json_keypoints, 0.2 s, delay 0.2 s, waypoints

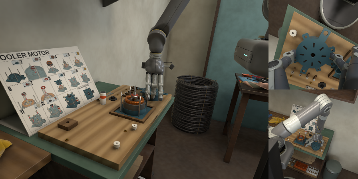R 476 -236 63, 0 0 -100, -30 95 0, 100, tips 0 -64 176, 30 119 162, 0 59 178, -30 119 162. Camera 305 635 379, 28 -90 -34, -95 -32 6
{"arm": {"points": [476.4, -236.1, 182.8, 494.2, -293.1, 62.8, 458.0, -179.2, 62.8], "thumb": [0.0, -63.7, 175.8], "index": [30.3, 118.7, 162.1], "middle": [0.0, 59.1, 177.9], "ring": [-30.3, 118.5, 162.2]}}

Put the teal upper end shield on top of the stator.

{"arm": {"points": [476.2, -235.3, 213.2, 491.8, -285.3, 93.2, 460.2, -185.6, 93.2], "thumb": [0.0, -50.8, 175.8], "index": [30.3, 106.0, 170.5], "middle": [0.0, 38.2, 177.0], "ring": [-30.3, 105.8, 170.6]}}
